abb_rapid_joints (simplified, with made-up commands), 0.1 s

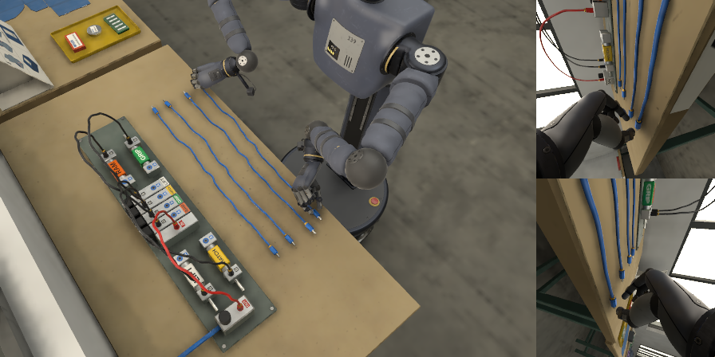R joints 73 67 -124 133 -2 -101 67, 382 -405 30, 5 -79 -61, 100 5 2, 7, tips 15 31 124, 15 63 125, 6 43 74, -10 40 66, -22 39 59. L joints 87 22 -134 126 34 -115 94, 405 235 32, 8 79 -60, -100 8 -2, 7, tips 15 -31 124, 15 -63 126, 6 -43 75, -10 -40 66, -21 -39 59. Torso joints 670. Base. Camera 906 605 1155, -35 -40 -85, -78 63 2
T_ROB_R: MoveAbsJ [73.3,67.3,-124.1,133.4,-2.2,-101.4,66.7], v10, fine, tool0;
T_ROB_R: g_MoveTo 7.3;
T_ROB_R: Set_thumb [14.9,30.8,124.2];
T_ROB_R: Set_index [15.4,62.9,125.2];
T_ROB_R: Set_middle [6.2,43.3,74.3];
T_ROB_R: Set_ring [-9.7,40.0,65.8];
T_ROB_R: Set_little [-21.7,38.8,59.4];
T_ROB_L: MoveAbsJ [86.5,22.2,-134.2,126.1,33.7,-115.2,94.2], v10, fine, tool0;
T_ROB_L: g_MoveTo 6.6;
T_ROB_L: Set_thumb [15.0,-31.3,124.1];
T_ROB_L: Set_index [15.2,-62.5,125.7];
T_ROB_L: Set_middle [6.3,-43.3,74.6];
T_ROB_L: Set_ring [-10.0,-40.2,66.0];
T_ROB_L: Set_little [-21.1,-39.2,59.3];
Set_torso [669.6];
Set_base [0.0,0.0,0.0];

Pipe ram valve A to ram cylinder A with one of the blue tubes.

T_ROB_R: MoveAbsJ [71.0,65.4,-124.2,130.7,-3.2,-101.3,68.0], v150, fine, tool0;
T_ROB_R: g_MoveTo 7.2;
T_ROB_R: Set_thumb [15.2,31.5,123.4];
T_ROB_R: Set_index [15.3,62.5,125.1];
T_ROB_R: Set_middle [6.6,43.5,73.7];
T_ROB_R: Set_ring [-9.7,39.9,65.8];
T_ROB_R: Set_little [-21.6,39.1,58.7];
T_ROB_L: MoveAbsJ [84.4,21.2,-135.1,123.6,32.8,-114.5,94.7], v150, fine, tool0;
T_ROB_L: g_MoveTo 6.5;
T_ROB_L: Set_thumb [15.1,-31.2,124.1];
T_ROB_L: Set_index [14.8,-62.6,125.0];
T_ROB_L: Set_middle [6.1,-43.3,74.7];
T_ROB_L: Set_ring [-10.2,-40.3,65.5];
T_ROB_L: Set_little [-21.3,-39.5,58.8];
Set_base [-0.1,0.0,0.0];
